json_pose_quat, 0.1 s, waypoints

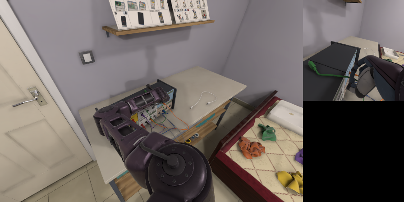R 291 -668 1009, 47 -25 -85, -47 -89 0, 0, tips 15 29 90, 18 39 91, 6 37 55, -9 35 48, -18 35 44. Base. Head -66 39. Camera 85 -82 1501, 31 -71 -63, -92 -40 0
{"arm": {"position": [0.291, -0.668, 1.009], "rotation": [0.068, 0.933, -0.230, 0.269], "gripper": 0.000, "thumb": [0.015, 0.029, 0.090], "index": [0.018, 0.039, 0.091], "middle": [0.006, 0.037, 0.055], "ring": [-0.009, 0.035, 0.048], "little": [-0.018, 0.035, 0.044]}, "base": [0.000, 0.000, 0.000], "head": [-1.159, 0.681]}

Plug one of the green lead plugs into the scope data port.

{"arm": {"rotation": [0.069, 0.933, -0.230, 0.268], "thumb": [0.015, 0.033, 0.088], "index": [0.017, 0.035, 0.088], "little": [-0.017, 0.033, 0.045]}, "head": [-1.156, 0.682]}
